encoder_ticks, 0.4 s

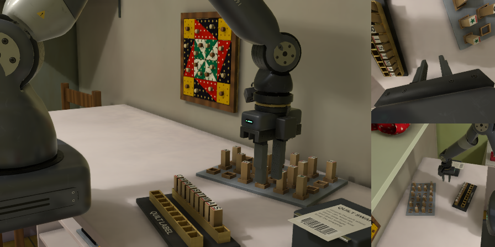R joints 20 47 91 0 42 66, 478 -155 84, -1 0 -100, 100 6 -1, 32. Torso joints 580. Base. Camera -77 -730 351, 53 82 -21, 84 -54 1
2280,2584,3087,2050,2525,2798,32,580,0,0,2048

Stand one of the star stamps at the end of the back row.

2223,2682,2879,2052,2634,2749,32,580,0,0,2048
